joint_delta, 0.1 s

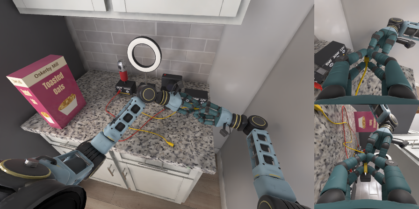R joints 44 -5 -7 46 91 -85 -90, 574 52 133, -5 100 0, 0 0 100, 0, tips 19 -9 131, 19 6 130, -19 8 131, -19 -14 131. L joints 25 22 -15 102 66 -63 56, 583 78 148, 51 -76 -41, -83 -56 1, 0, tips 18 6 130, 19 -5 130, -19 -9 131, -19 9 131. Torso joints 764. Base. Camera 129 36 554, 66 31 -68, 43 -90 0

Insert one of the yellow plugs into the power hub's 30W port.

R500499500499500500500523t500488501i500514501m500512500r500493500 L500499499500499501500501t500493497i500511495m500514494r500486494 B500500500
